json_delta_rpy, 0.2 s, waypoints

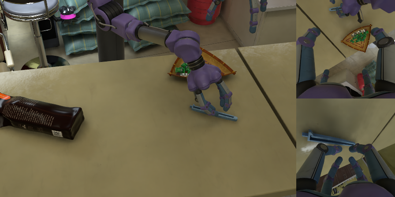R 838 -215 877, 59 9 -80, 79 12 60, 38, tips 0 -29 179, 29 0 179, 0 29 178, -28 0 178. L 729 -27 1154, 0 0 -100, -46 -89 0, 195, tips 0 110 179, 110 0 179, 0 -110 179, -110 0 179. Camera 1285 -1109 1848, -48 53 -70, 73 69 3

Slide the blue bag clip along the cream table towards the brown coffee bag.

{"right": {"position": {"x": -2.8, "y": 2.5, "z": -13.1}, "rotation": {"roll": 0.0, "pitch": -0.1, "yaw": -0.5}, "thumb": {"thumb_x": 0.0, "thumb_y": 0.0, "thumb_z": -0.6}, "index": {"index_x": 0.4, "index_y": 0.1, "index_z": -0.2}, "middle": {"middle_x": 0.0, "middle_y": 0.4, "middle_z": 0.2}, "ring": {"ring_x": -0.4, "ring_y": 0.1, "ring_z": 0.2}}, "left": {"position": {"x": -0.1, "y": -0.1, "z": 0.1}}}
